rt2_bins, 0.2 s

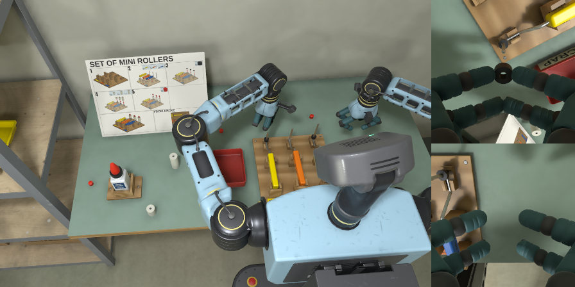R 468 -221 987, 0 0 -100, 0 -100 0, 28, tips 19 -22 109, 19 22 109, -19 22 109, -19 -22 109. L 514 76 984, 0 0 -100, -86 50 0, 14, tips 19 15 109, 19 -15 108, -19 -6 108, -19 7 108. Base. Camera -212 276 1992, 54 -2 -84, -7 -100 -2

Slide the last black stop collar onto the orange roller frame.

0 128 126 128 129 128 128 191 128 128 128 128 128 128 128 128 128 128 128 128 128 126 128 129 128 128 255 128 128 128 128 128 128 128 128 128 128 128 128 128 92 128
